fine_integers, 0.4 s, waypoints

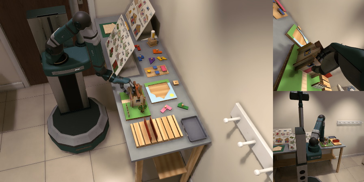R 371 406 865, 47 27 -84, 31 84 45, 25, tips 15 27 125, 21 66 125, 4 68 126. Base. Camera 1355 128 2072, -62 20 -76, 30 95 1
37092,40639,86468,5858,26101,5375,2508,1483,2680,12454,2108,6611,12531,431,6765,12575,0,0,0

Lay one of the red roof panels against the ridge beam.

37004,40557,88091,5742,26134,5217,2518,1510,2704,12457,2105,6624,12528,436,6751,12585,-4,0,1
